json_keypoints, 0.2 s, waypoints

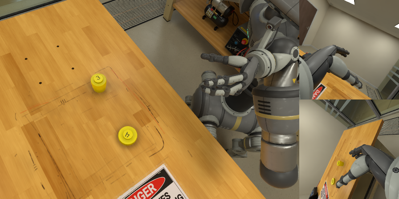R 576 -173 1106, 9 99 -6, 91 -11 -40, 81, tips 13 -10 103, 18 89 104, 3 90 105, -11 90 102, -24 88 86. L 490 417 1323, 98 4 -17, -1 -96 -27, 81, tips 13 11 103, 20 -89 104, 5 -89 105, -9 -33 57, -18 -33 50. Camera 613 693 1660, -5 -48 -88, -98 -15 14
{"right": {"points": [564.8, -291.9, 1113.0, 530.5, -167.1, 1126.6, 621.8, -178.1, 1085.9], "thumb": [12.5, -10.3, 103.3], "index": [17.8, 89.0, 104.3], "middle": [3.3, 89.6, 105.3], "ring": [-10.6, 89.9, 102.2], "little": [-23.7, 87.8, 85.8]}, "left": {"points": [371.7, 412.4, 1343.8, 489.4, 368.8, 1309.6, 490.2, 465.6, 1337.2], "thumb": [12.6, 10.6, 103.2], "index": [19.8, -88.9, 104.3], "middle": [5.3, -89.5, 105.3], "ring": [-8.6, -33.2, 56.5], "little": [-18.2, -32.6, 50.3]}}

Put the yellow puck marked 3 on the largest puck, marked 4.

{"right": {"points": [564.7, -291.9, 1113.1, 530.4, -167.1, 1126.7, 621.8, -178.1, 1085.9]}, "left": {"points": [408.4, 426.2, 1320.0, 523.0, 377.2, 1282.7, 527.7, 475.5, 1303.6], "thumb": [12.6, 10.3, 103.3], "index": [19.9, -89.0, 104.3], "middle": [4.9, -89.5, 105.3], "ring": [-8.6, -33.3, 56.4], "little": [-17.9, -33.3, 50.3]}}
